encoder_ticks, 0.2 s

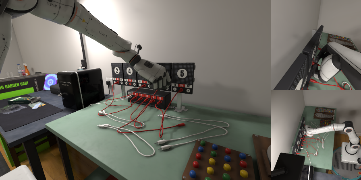R joints -6 20 92 -68 68 110, 744 -89 901, 45 0 -89, -1 -100 0, 0, tips 24 53 155, 26 79 158, 9 64 89, -14 61 80, -31 60 72. Torso joints 328. Base. Camera 124 -385 1097, 77 58 -28, 59 -81 -6
1980,2273,3093,1272,2823,3304,0,24,53,155,26,79,158,9,64,89,-14,61,80,-31,60,72,328,0,0,2048

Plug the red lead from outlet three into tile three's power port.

1979,2272,3097,1272,2823,3306,1,23,50,155,25,82,158,9,64,90,-14,61,80,-30,59,73,328,0,0,2048
